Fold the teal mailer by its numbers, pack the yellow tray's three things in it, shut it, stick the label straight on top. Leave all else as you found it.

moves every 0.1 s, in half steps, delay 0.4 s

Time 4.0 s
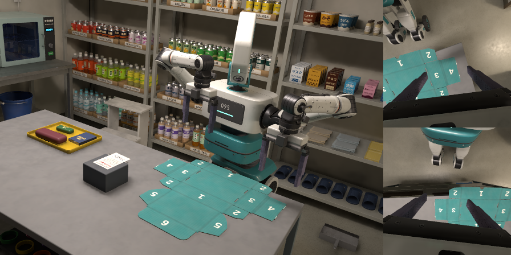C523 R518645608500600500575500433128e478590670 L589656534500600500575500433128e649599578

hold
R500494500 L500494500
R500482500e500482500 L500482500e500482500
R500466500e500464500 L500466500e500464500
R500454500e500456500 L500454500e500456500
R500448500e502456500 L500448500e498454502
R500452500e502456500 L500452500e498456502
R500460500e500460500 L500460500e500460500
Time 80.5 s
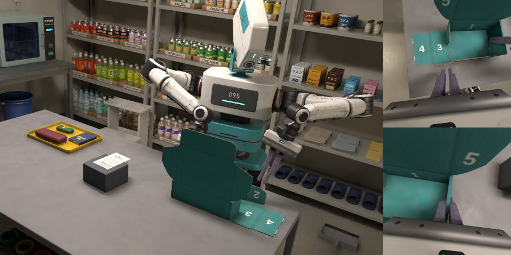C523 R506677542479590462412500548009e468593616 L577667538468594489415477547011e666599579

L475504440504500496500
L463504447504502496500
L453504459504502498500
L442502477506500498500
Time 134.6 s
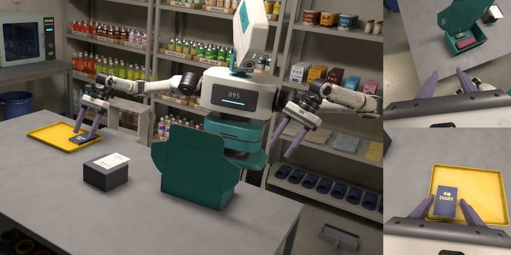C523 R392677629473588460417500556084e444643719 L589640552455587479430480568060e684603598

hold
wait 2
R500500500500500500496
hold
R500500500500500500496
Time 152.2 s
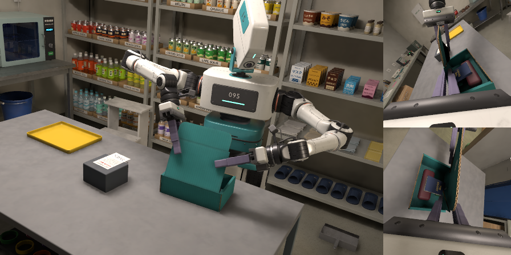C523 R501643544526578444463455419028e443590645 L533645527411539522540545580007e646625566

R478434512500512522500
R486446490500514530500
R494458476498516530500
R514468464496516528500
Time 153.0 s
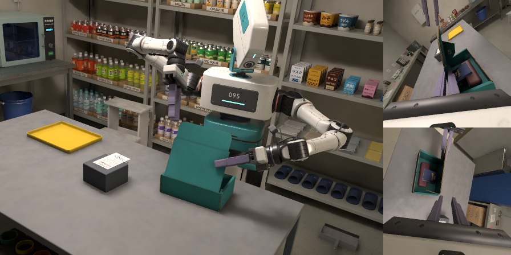C523 R494616551502580440465445425028e447576652 L533645528411540522540546579007e646625566

R583510453496500500500
R552506473
R518502490
hold
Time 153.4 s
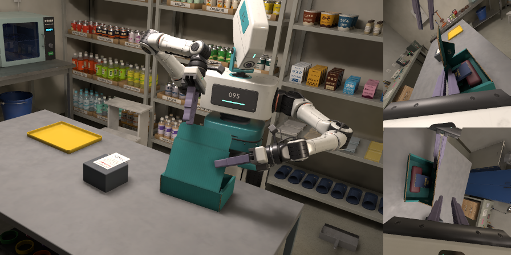C523 R508616540491579439467440427033e463568640 L533645528411540522540546579007e646624566

hold
hold
hold
hold
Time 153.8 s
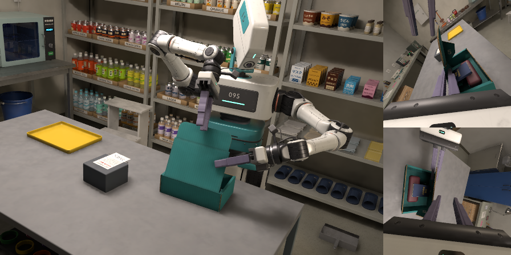C523 R518617535491578438467439428040e473567632 L533645528411540522540546579007e646624566

R522506508502500500520
R544514519502498500500
R544524525504498500500
R532536528506498498500 L500502500500500500500
R526554528508500494500 L498502498498498502500
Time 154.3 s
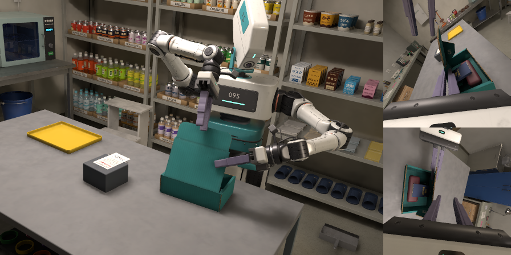C523 R518617535491578438467439428040e472567632 L533645528411540522540546579007e646625566

R522570526508500494500 L500502502492496504500
R516578518512500492500 L500506506488496506500
R510578510514500492500e494522480 L502508508484496508500e530506512
R506572502514500492500e496524480 L502510508482496508500e530506514
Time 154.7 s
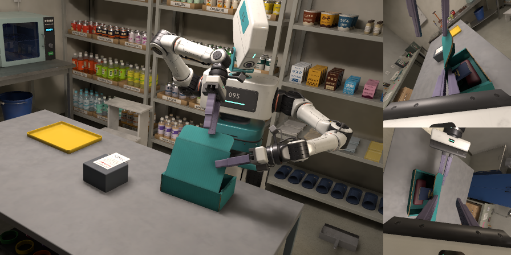C523 R526624542492580440467441426059e475567631 L533646529411540524542548577007e646625566

R502562498514500492500e494528480 L502510510482498508500e528510514
R498554496510500494500e494526482 L502512510480498510500
R496550494506500496500e494522484 L504514512478498510500
R498546496504500498500e496518486 L506518514476500512500
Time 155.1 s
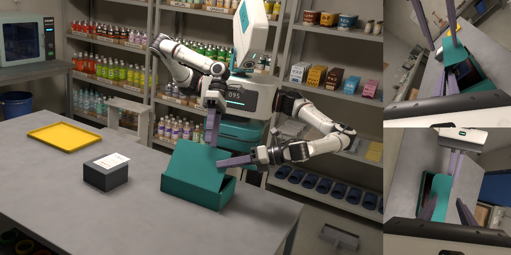C523 R528638544495585447465449421060e474571627 L534648531409537517538561570007e652627568

R498544498504500498500e496516488 L506520516472502512500
R498540500 L506524516470502512500
R500536502 L506524516472502512500
R500536504 L506526514472502512500
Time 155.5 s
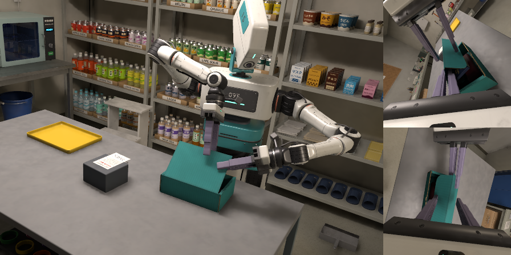C523 R528647544498588452464455418060e473574625 L535651533406532510532574560007e657630571

R500534504 L506526512472502510500
R500520502 L504518508482502506500
hold
hold
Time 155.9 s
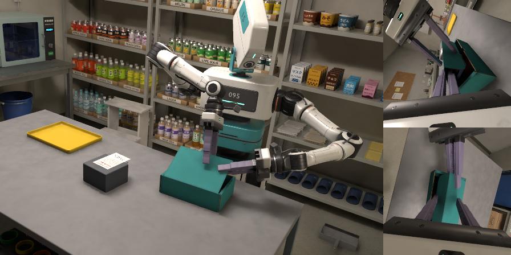C523 R528656545499589454464457418060e473578622 L536656535403522503522590538007e663639577

R504496508496500502500
R508492518 L500504504500504498517
R512488522494502502500
R512490524496502502500
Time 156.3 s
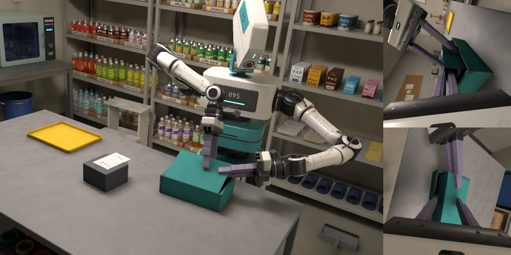C523 R529659546499589454464457418061e473579622 L537657536402519501519593531007e664642579

R508494516
L500504500
R500500500500500500500
L506498498
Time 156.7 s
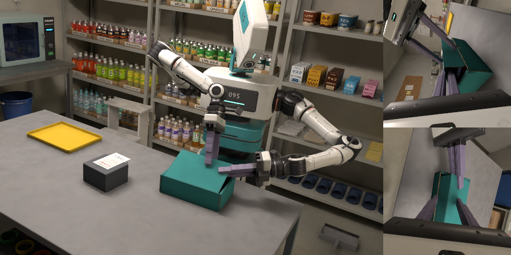C523 R531657550497587451463453419060e474576623 L537657536402519502519593530007e664642579

L532492498
L562486499
R500502500 L578484499
R500504502 L574486499
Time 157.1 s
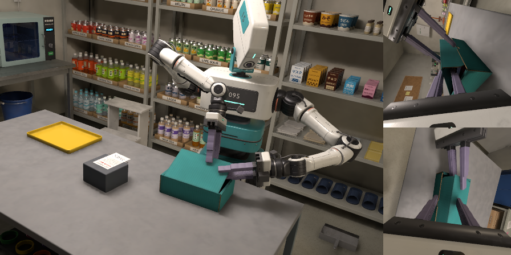C523 R532657551497587451464453420060e474575624 L537658537402520503520593531024e664642579

R504516506504500498500 L544490501
R506530512508500496500
R508536514510500496500
R506538514512500494500
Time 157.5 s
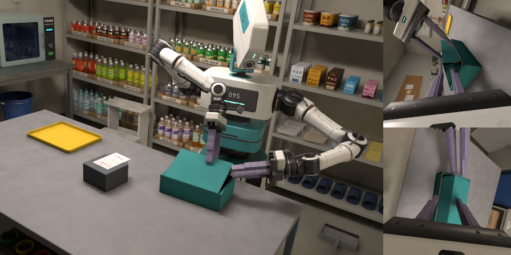C523 R531657551497587450464453420060e474575624 L550655536402520502520593530024e671640584

R504536510514500494500
R502534506514500494500 L500500500
R500522504508500496500
R500508502e502500500
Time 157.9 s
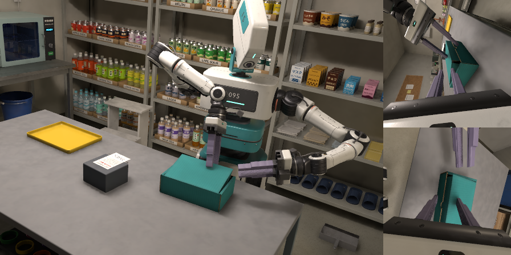C523 R533662553499589455463458417060e474577622 L554654536402520503520593531024e674638586

hold
hold
R494474500502500500487 L516474490500498500485
R486444500502504496480 L530448482502496496500
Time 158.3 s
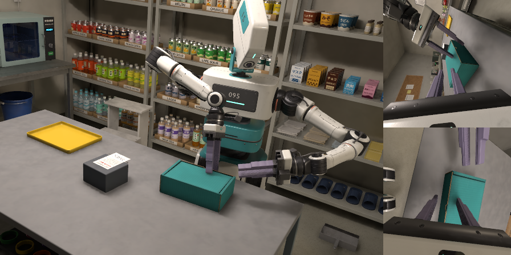C523 R533668554502592461461465415061e473581620 L554654536402520503520593531024e674638586

R464434504496522484500 L516448478510488484500
R440448509492542472500 L490462478518478470500
R420470513491554462500 L472476480522472464492e486436474
R414484517489562456500 L466486482524470464500
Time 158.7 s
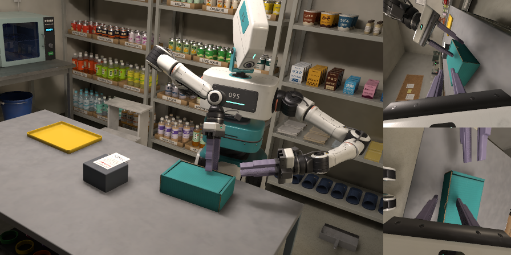C523 R532664554502592462461465415060e473580621 L556651535402520501520593531024e675638587

R414490519491564454500e415520589 L464490484524470464500
R412492519493562452500e423530593 L464492484524468464500
R412492521497560448500e425546597 L466492484525468462500
R414492521499558444500e431558601 L466490484525468462500
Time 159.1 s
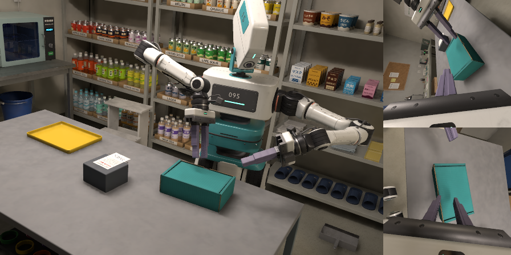C523 R516654557510587453423476440041e454579638 L553643530411545489534580550000e673623582

R414492521501556442500e443566601 L468490486522468464500
R412492521503552442500e455572601 L470492490520470466500
R412490521507550440500e469568596 L482494494514482478500
R412490521511548438500
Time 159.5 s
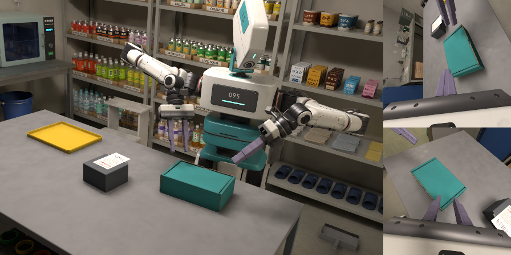C523 R499652561518580443403505477041e441585654 L546641527428567482540561569000e662613574

R416490521515546438500 L502500500
R416492521517542436500
R414490521517540434500
R418490521517538438500
